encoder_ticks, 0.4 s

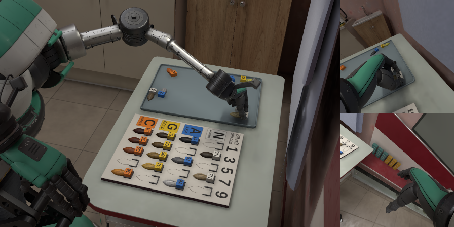R joints 140 83 -73 114 -84 104 -148, 420 -350 328, 0 0 -100, 100 0 0, 96, tips 15 -12 123, 21 106 124, 4 106 125, -13 107 122, -28 104 102. L joints 120 38 -120 70 64 -81 131, 708 372 38, 34 3 -94, -3 -100 -4, 8, tips 15 -30 124, 17 -63 125, 6 -44 70, -10 -40 62, -21 -40 56. Torso joints 139. Base. Camera 752 -830 950, -19 76 -62, 97 26 2
3641,2989,1221,3342,1090,3227,361,96,15,-12,123,21,106,124,4,106,125,-13,107,122,-28,104,102,3411,2481,686,2847,2775,1132,3541,8,15,-30,124,17,-63,125,6,-44,70,-10,-40,62,-21,-40,56,139,0,0,2048

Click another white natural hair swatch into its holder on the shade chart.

3645,2986,1224,3339,1091,3232,361,96,15,-12,123,21,106,124,4,106,125,-13,107,122,-28,104,102,3450,2433,708,2902,2826,1058,3603,0,17,-52,117,19,-41,117,6,-44,65,-10,-41,57,-21,-41,52,137,0,0,2048
